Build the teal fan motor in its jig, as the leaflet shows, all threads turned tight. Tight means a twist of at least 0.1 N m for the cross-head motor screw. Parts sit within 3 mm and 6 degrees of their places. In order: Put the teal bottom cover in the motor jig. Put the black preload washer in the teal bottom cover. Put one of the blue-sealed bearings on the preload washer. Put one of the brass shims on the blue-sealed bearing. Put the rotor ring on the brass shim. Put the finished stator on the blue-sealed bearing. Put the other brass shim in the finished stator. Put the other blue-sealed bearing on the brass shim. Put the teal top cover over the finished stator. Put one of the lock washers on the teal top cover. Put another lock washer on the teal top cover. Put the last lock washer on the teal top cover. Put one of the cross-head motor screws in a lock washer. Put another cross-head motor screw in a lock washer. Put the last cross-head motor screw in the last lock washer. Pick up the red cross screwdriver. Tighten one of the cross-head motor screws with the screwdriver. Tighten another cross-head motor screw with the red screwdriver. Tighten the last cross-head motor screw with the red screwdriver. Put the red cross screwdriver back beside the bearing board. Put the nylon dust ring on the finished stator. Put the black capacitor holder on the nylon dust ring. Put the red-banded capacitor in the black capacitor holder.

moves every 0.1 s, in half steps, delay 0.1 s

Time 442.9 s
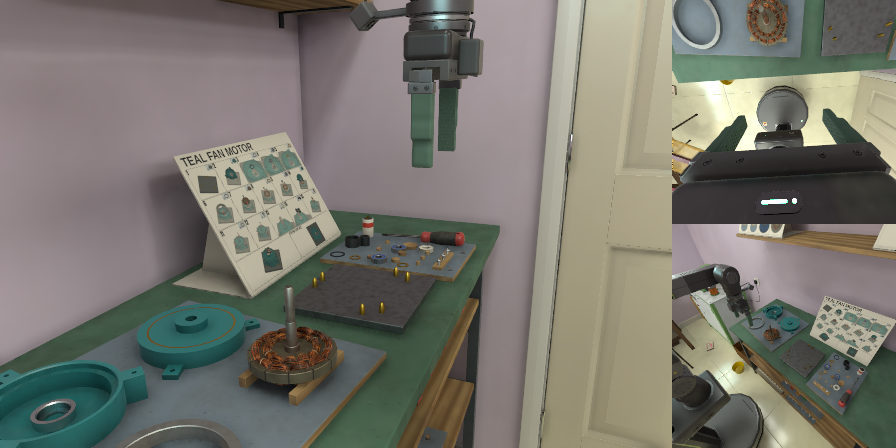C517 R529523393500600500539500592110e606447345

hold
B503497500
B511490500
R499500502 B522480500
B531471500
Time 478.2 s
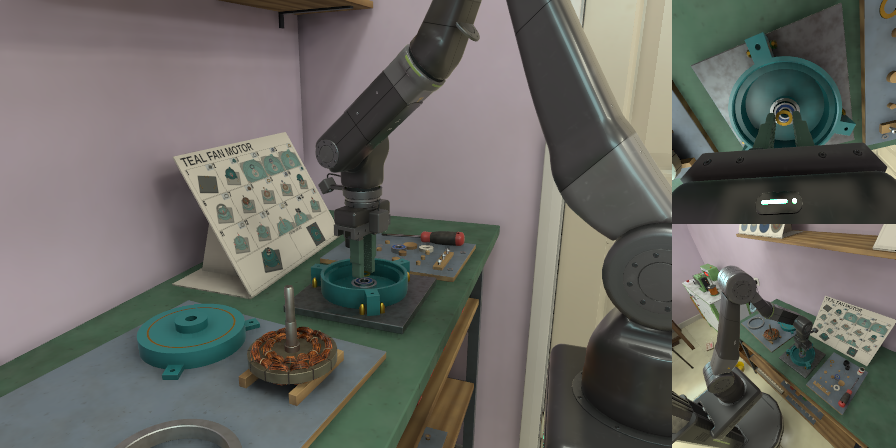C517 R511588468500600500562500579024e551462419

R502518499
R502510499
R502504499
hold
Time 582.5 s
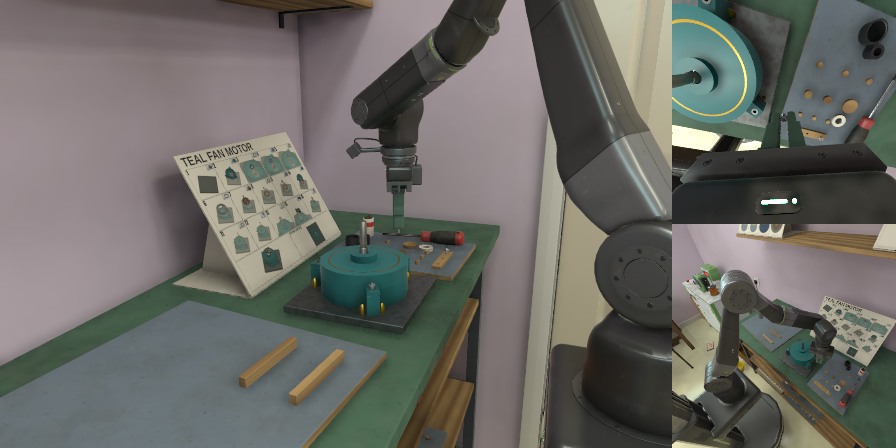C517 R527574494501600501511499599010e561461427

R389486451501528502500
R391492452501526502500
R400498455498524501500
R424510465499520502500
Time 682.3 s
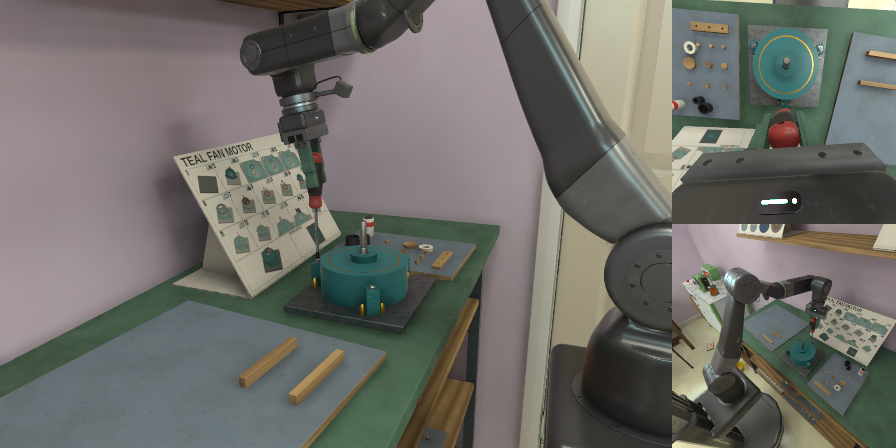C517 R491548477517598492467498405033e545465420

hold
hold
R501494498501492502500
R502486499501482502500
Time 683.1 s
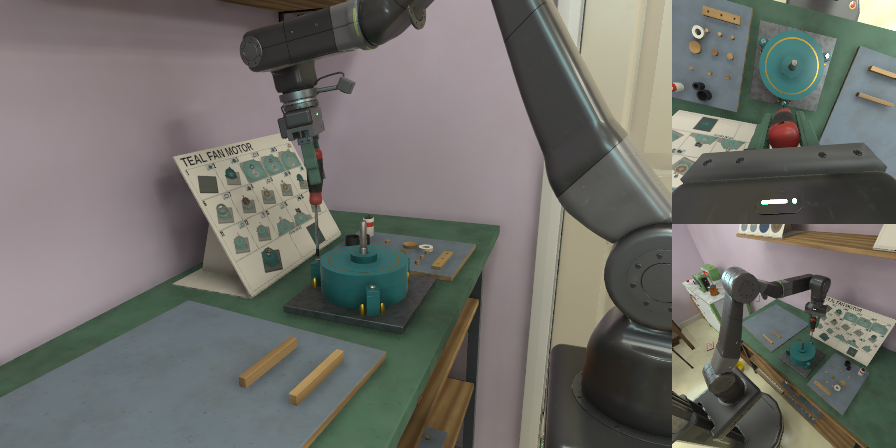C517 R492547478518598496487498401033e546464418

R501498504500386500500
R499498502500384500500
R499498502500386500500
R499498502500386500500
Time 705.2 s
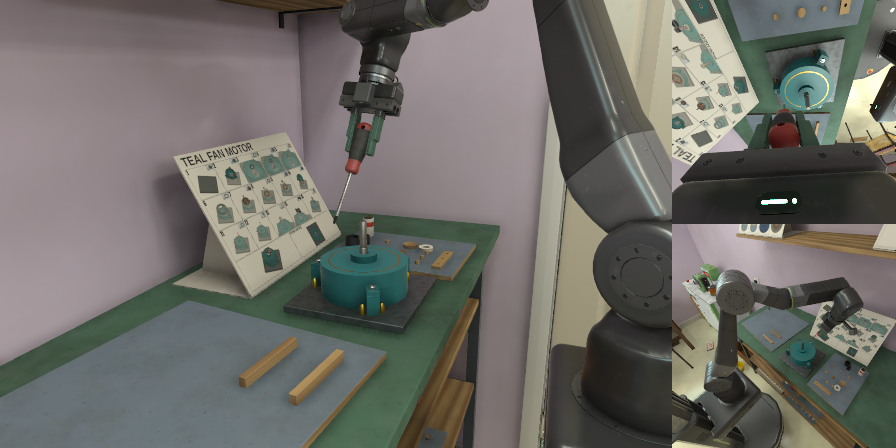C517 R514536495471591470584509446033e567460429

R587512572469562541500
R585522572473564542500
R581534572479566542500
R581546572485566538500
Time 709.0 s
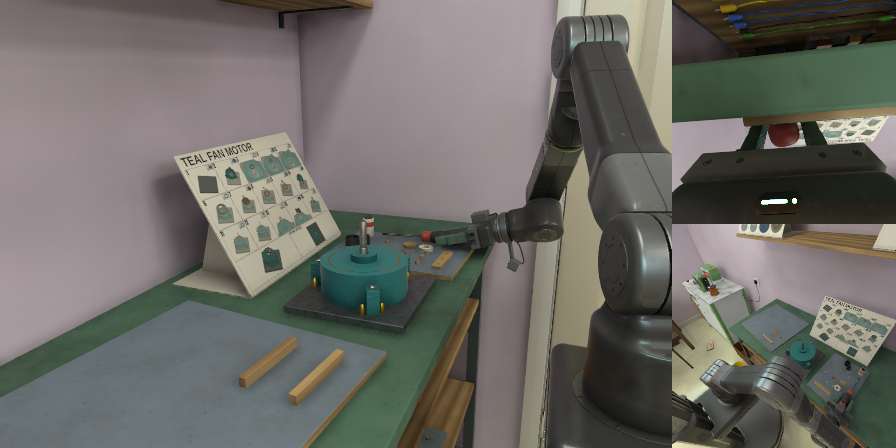C517 R559594537414528542456500410046e606492473

R499462482515464473496
R493460477523446459500
R487466472532432453500
R485476473535426450500
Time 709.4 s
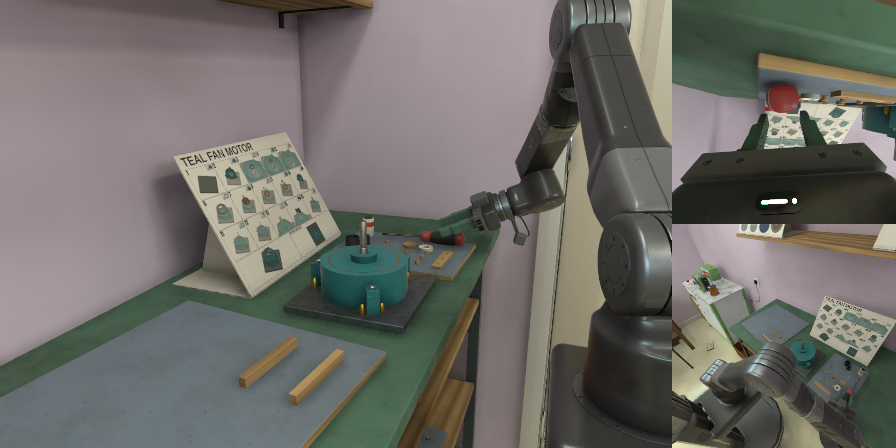C517 R559587534412540525480516403045e603485468

R484484476537424449500
R483492478539422450500
R481498481540420452500
R482502482538420455500
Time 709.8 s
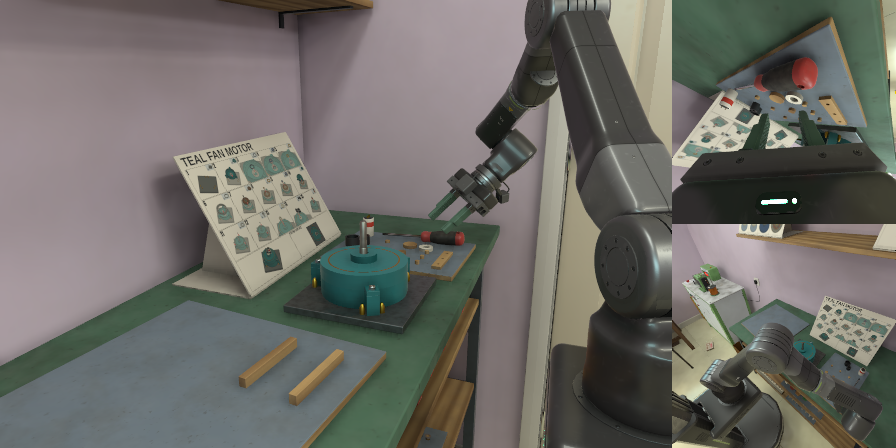C517 R556584529427568493543538418042e592480464

R483504484538420455500
R483508486539420457500
R483512491539420457500
R486516494538420459500
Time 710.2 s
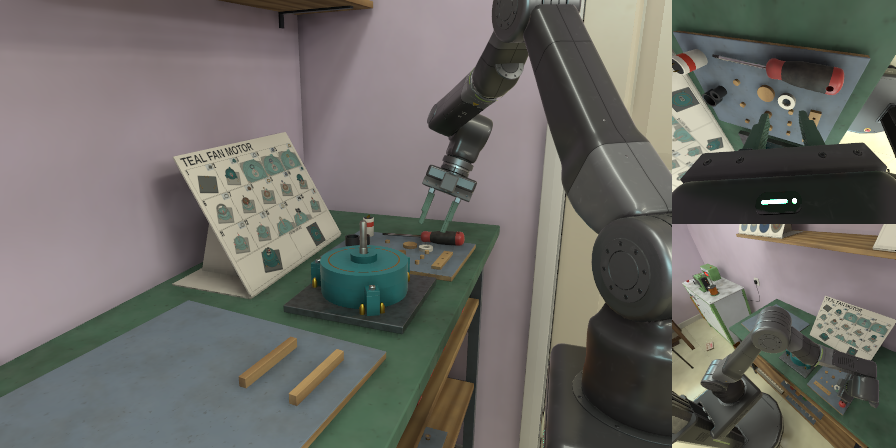C517 R552585526461591483589532469042e578477459

R488518495536424462500
R491520497528440468500
R493520498520460477500
R498518499511478488500
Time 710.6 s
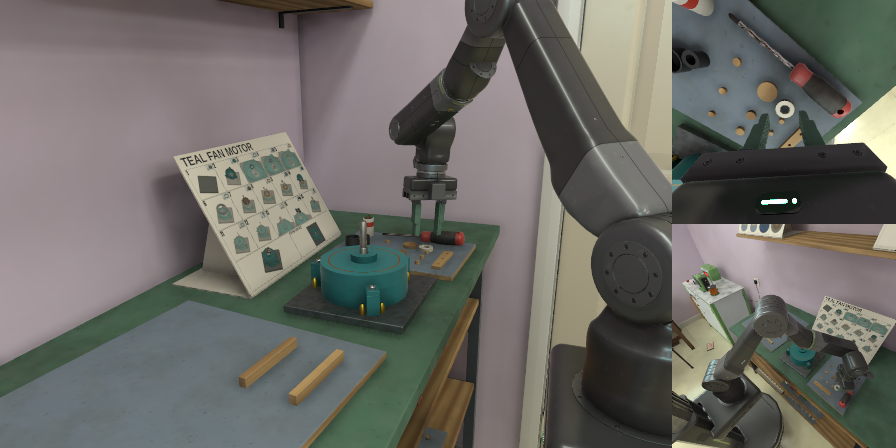C517 R549589526496600497595505530042e567476454

R501510496
R501504498
hold
hold
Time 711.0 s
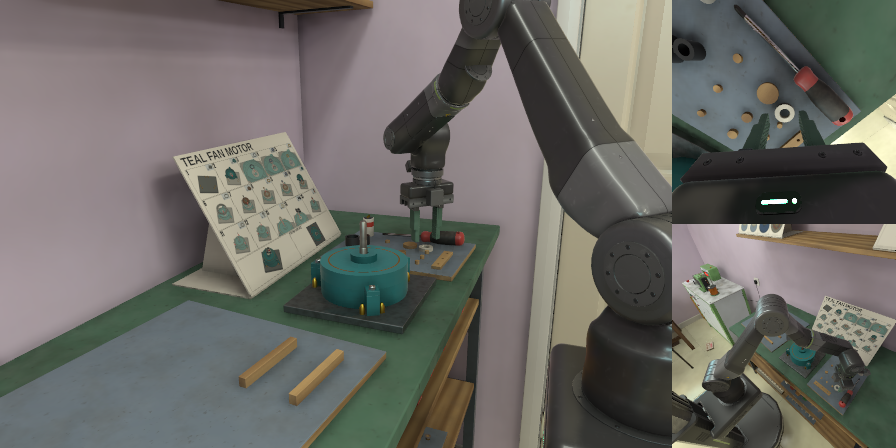C517 R549592526500600500593500536042e564476454

hold
hold
hold
R503498497
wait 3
R503512495
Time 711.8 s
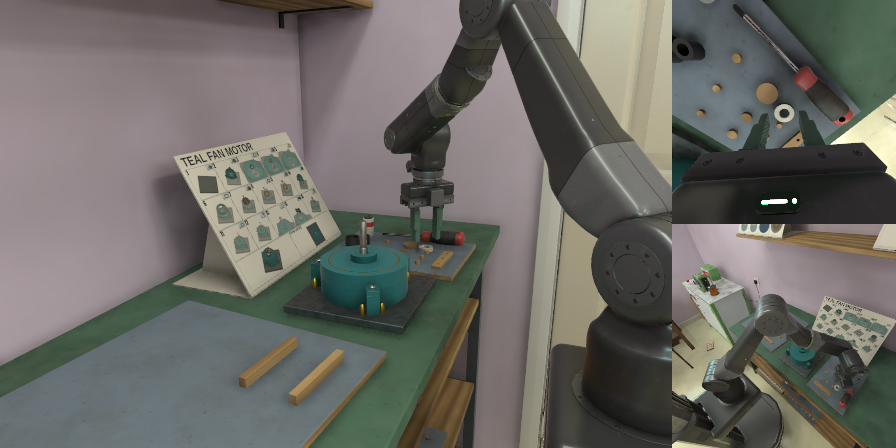C517 R549592526499600500594501535042e564476454

R503528495
R503528497
R502518499502500499500
R501508498
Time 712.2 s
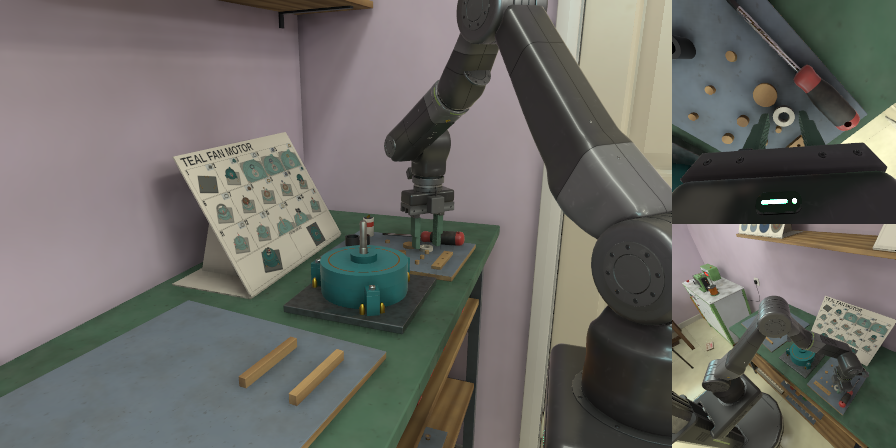C517 R550596525499600500594501535042e564478455

hold
hold
R501498498500500500460
R501498498500500500460
R501498498500500500460
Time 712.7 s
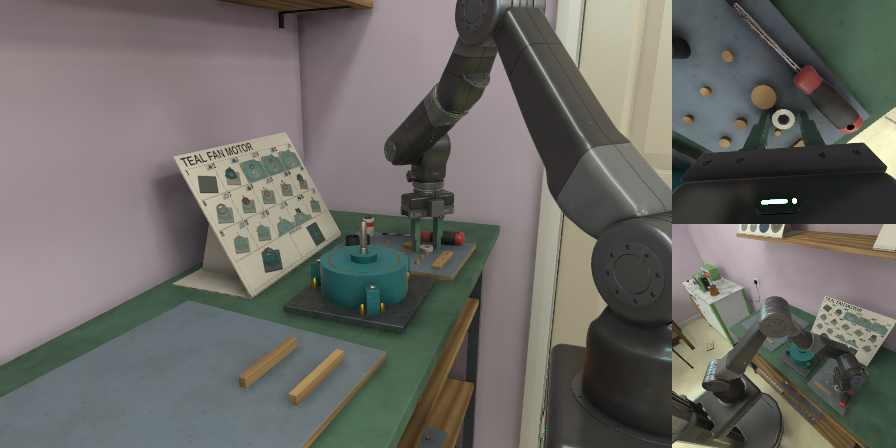C517 R550597525500600500594500535042e563478456

R499498498500500500468
hold
hold
hold
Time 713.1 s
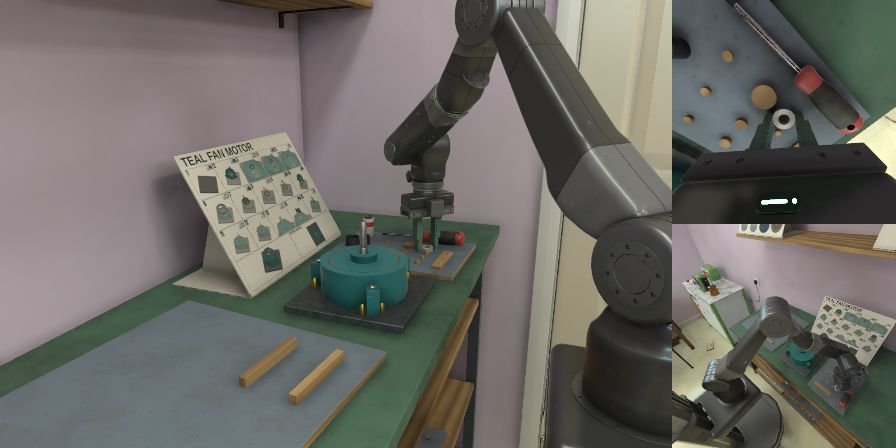C517 R550597525500600500594500535030e563479456

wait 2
R501492498
R501482498
R498462494
R493444485
R481432466500498500500
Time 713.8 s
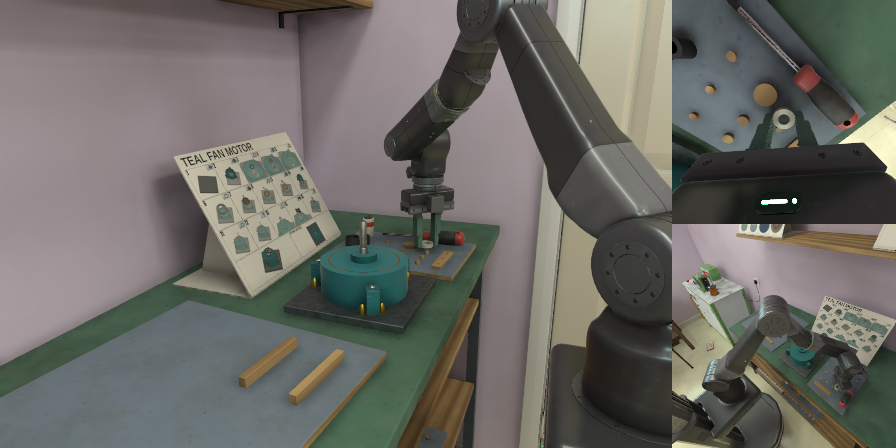C517 R550594525500600500594500535030e564477454

R467430447500494500500
R453434429500490500500
R448440418500488500500
R444442415500488500500
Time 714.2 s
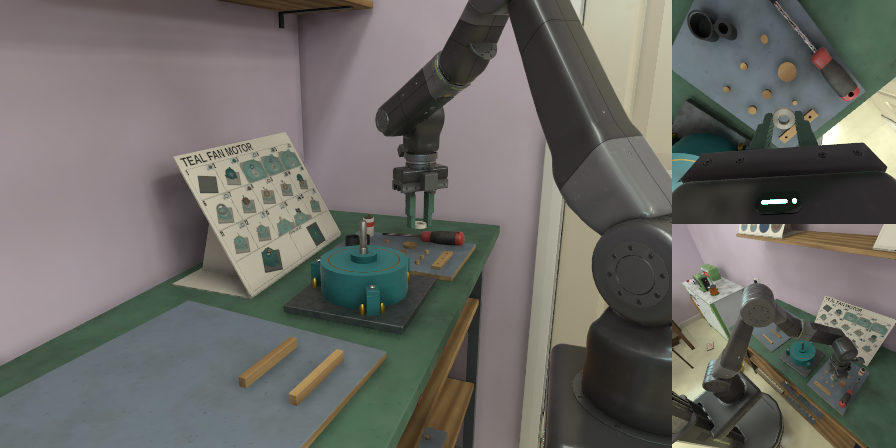C517 R543579515500600501592500539030e564467442

R444442415498490501500
R444444413498490501500
R444446413498490501500
R441448411500488500500
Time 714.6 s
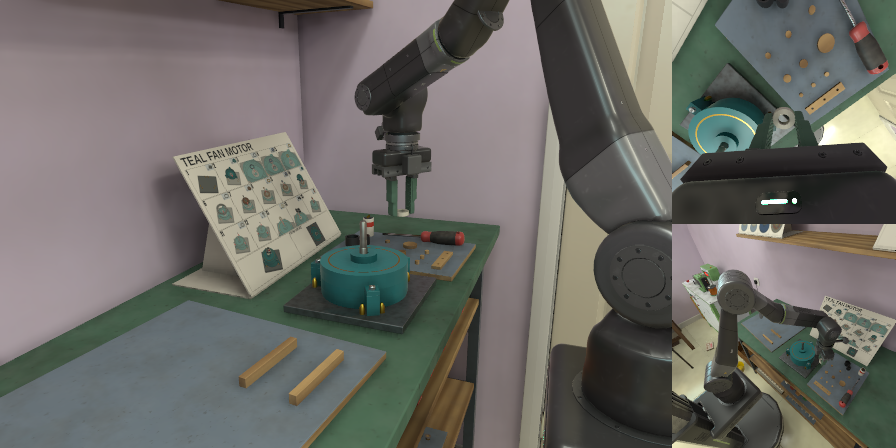C517 R532569499500600501589500546030e564459426

R441452411500488500500
R445458416498490501500
R452466425498492501500
R463484440498492501500
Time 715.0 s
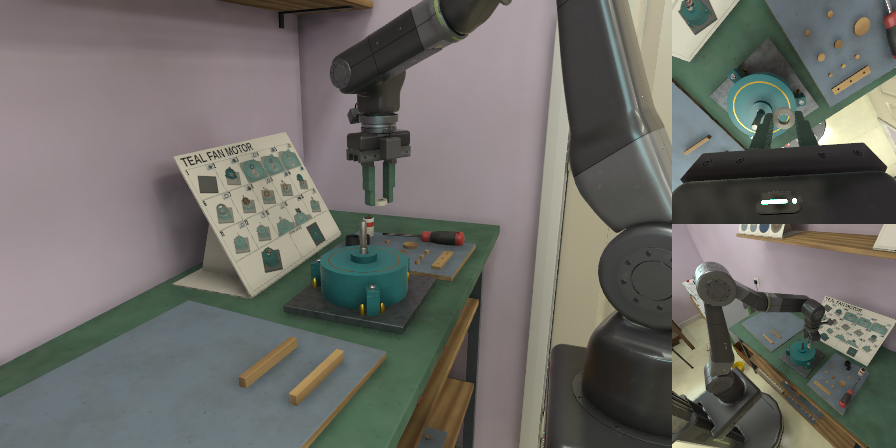C517 R518557478500600501584499554030e566454412

R472502456
R484520474500498500500
R492528488
R499524496
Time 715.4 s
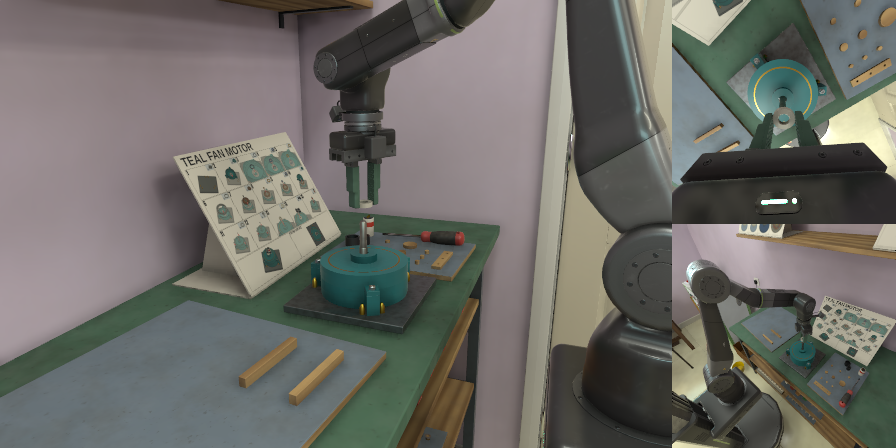C517 R512556469500600500582500557030e565453408

R501512498
R501506498
hold
R502500499
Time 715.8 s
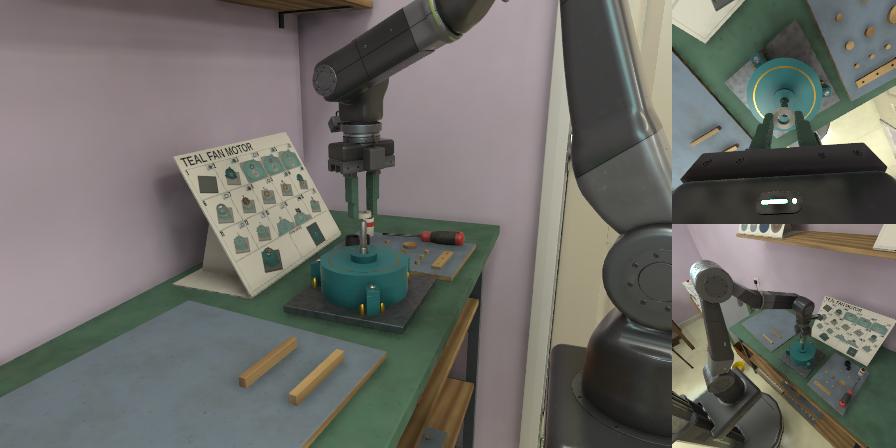C517 R511561468500600501582500557030e564454409

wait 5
R502500499
hold
hold
hold
R502504499
R502512499
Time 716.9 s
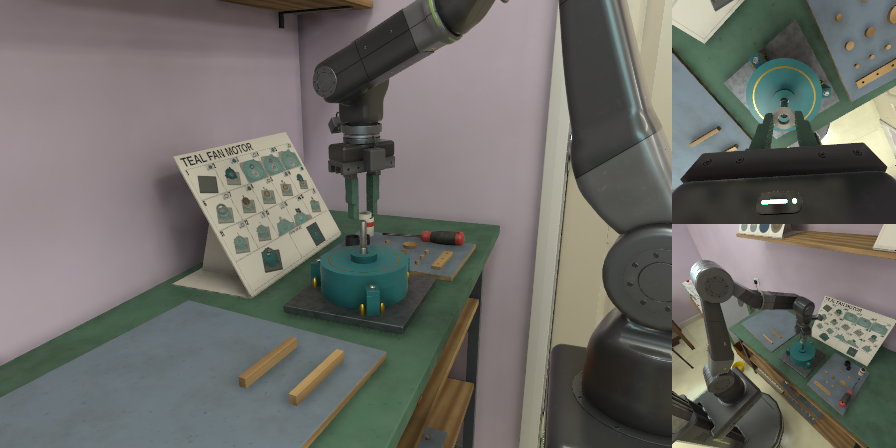C517 R512561468500600500582499557030e564454409

R501528498
R503542497
R502548499
R502546499
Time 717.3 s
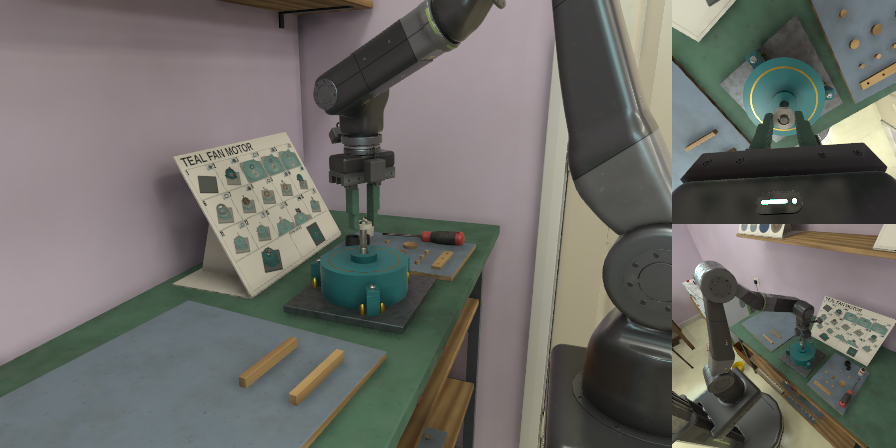C517 R512567468500600500582499557030e561455411

R501534498
R501522498
R501518498
R502516499
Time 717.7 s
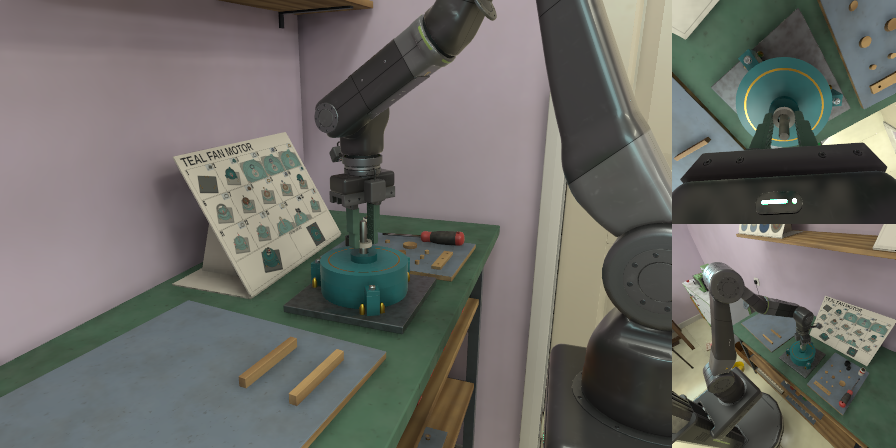C517 R512574468500600500582499557030e558457413

R502512499
R502506499
R501502498
hold
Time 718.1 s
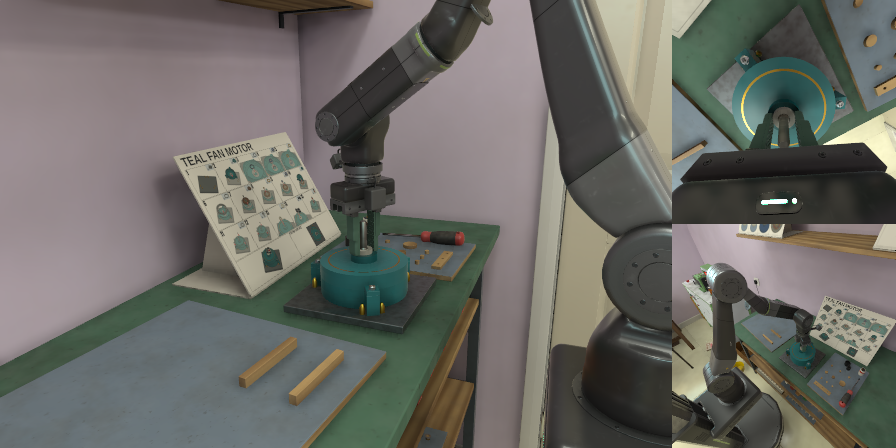C517 R512578468500600501582500557030e556458415

hold
R501502498498500501510
R501502498498500501508
R502502499500500500500
hold
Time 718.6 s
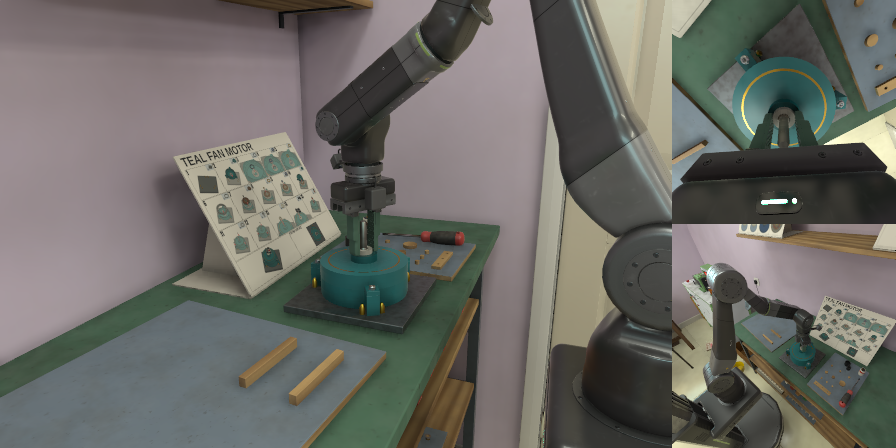C517 R512578468500600500582500557030e556458415

hold
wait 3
R501492498
R501482498
R499460498
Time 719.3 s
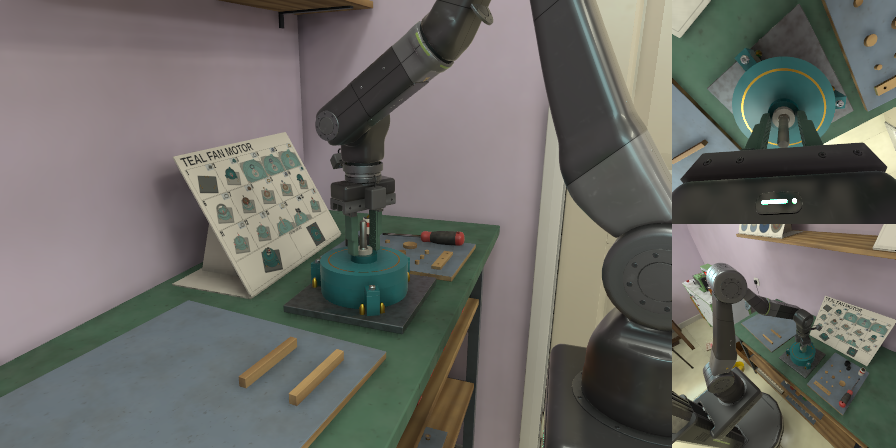C517 R512577468500600500582500557038e556458415

R500438500
R502420508
R505414522500496500495
R505436551500484500500
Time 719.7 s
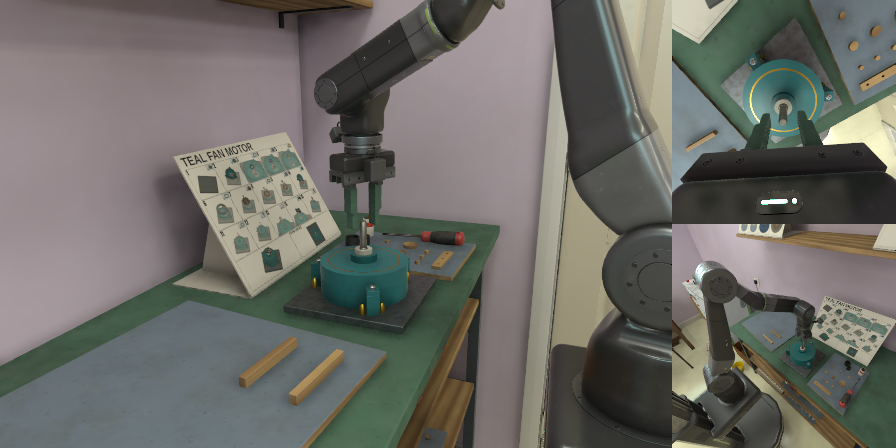C517 R512566469500600500582500557038e562455411

R506468580500470500500
R508504600499464498500
R508526608500464500500
R506540609502464499500
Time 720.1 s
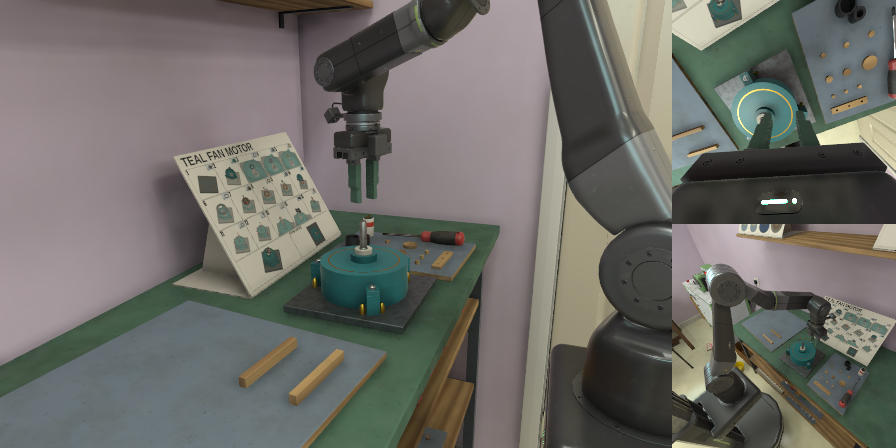C517 R513558487500600499568500574033e561457418

R508544606502464499500
R507546605502464501500
R509546606502464501500
R509548606502464499500
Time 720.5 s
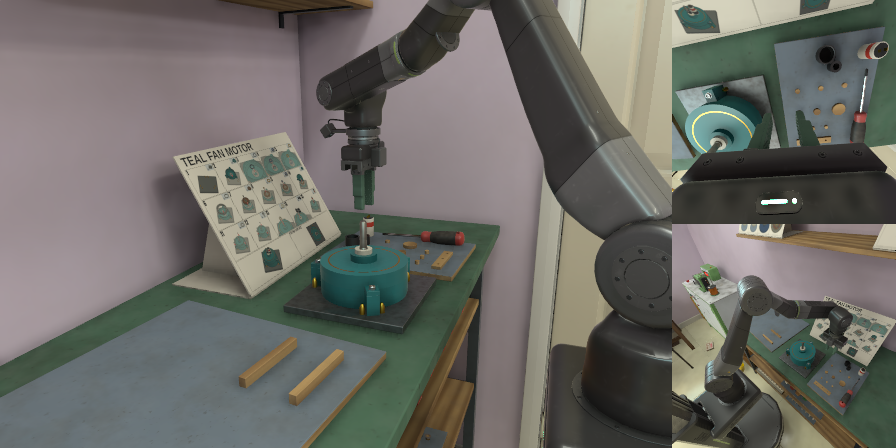C517 R514568511500600500545500589033e554468435

R507548605502466499500
R506550594502466501500
R506552580502468501500
R504550553502480501500
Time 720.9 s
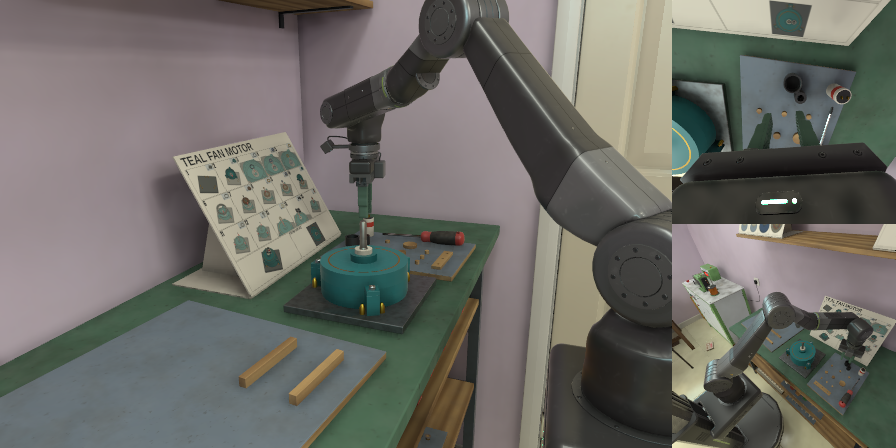C517 R515578531500600500524500597033e549482452

R501544529
R501528510
R501514502500500500500
R501504498
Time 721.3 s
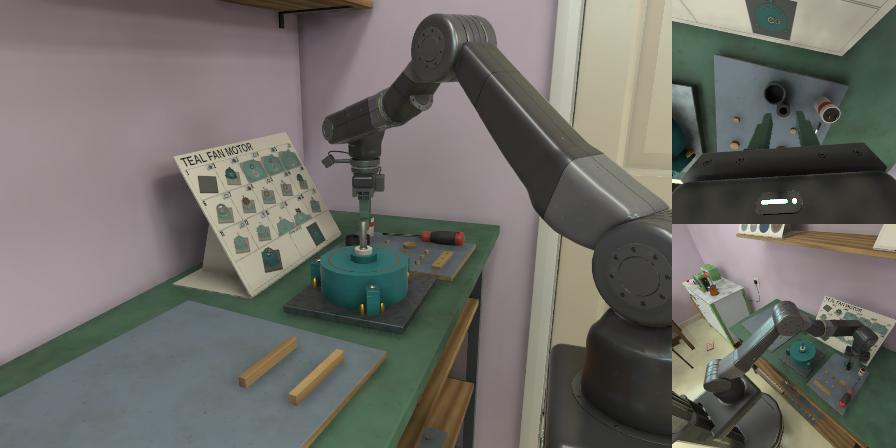C517 R516587539500600500515500599033e548491459

hold
R499498498
hold
hold
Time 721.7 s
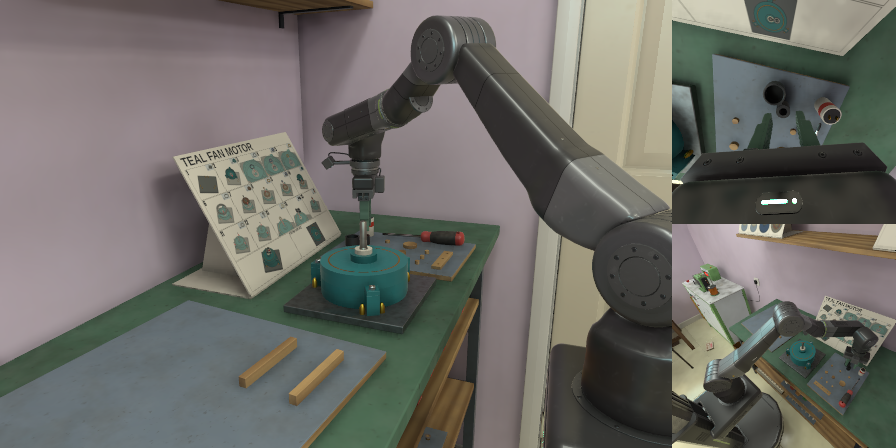C517 R516588539500600500515500599033e547492460

R501498498
hold
hold
R501496496
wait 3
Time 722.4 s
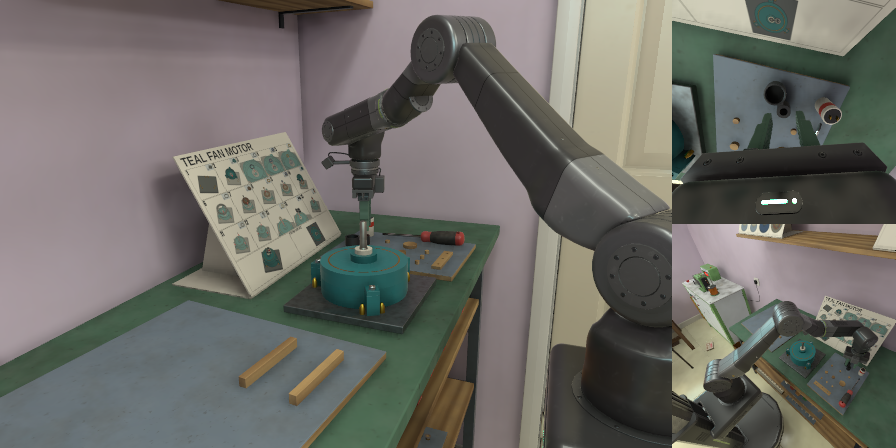C517 R516588539500600500515500599033e547492460

R501504498
R499510496
R499520496
R499528496
R501530498
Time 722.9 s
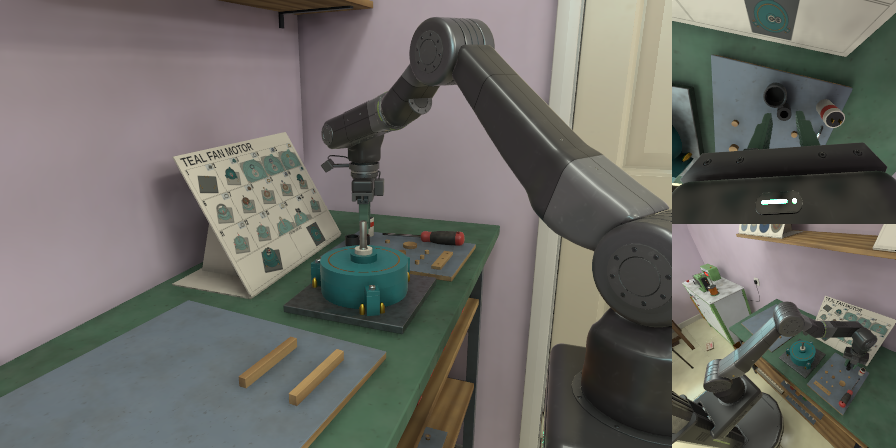C517 R515590539500600500515500599033e547493460

R501524498
R501514498
R499506498
hold
